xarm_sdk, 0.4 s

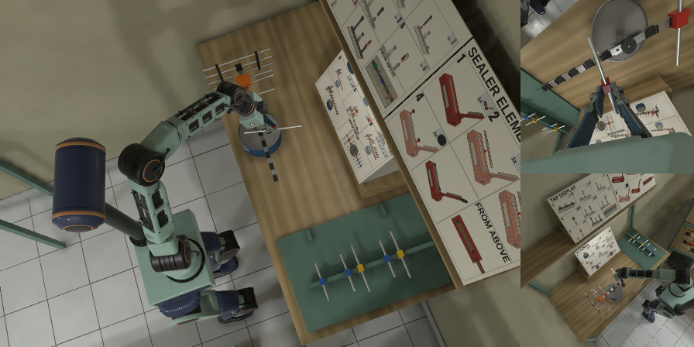R 462 315 236, 33 -9 -94, 25 97 -1, 17. Base. Camera 370 -372 1782, 0 33 -94, 94 -32 -11
arm.set_servo_cartesian([461.8, 314.8, 236.3, -179.4, 19.8, 165.8])
arm.set_gripper_position(103)
base.move(0.0, 0.0, 0.0)

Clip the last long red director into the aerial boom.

arm.set_servo_cartesian([432.9, 406.5, 237.9, -179.8, 19.8, 176.0])
arm.set_gripper_position(0)
base.move(0.0, -0.1, 0.0)
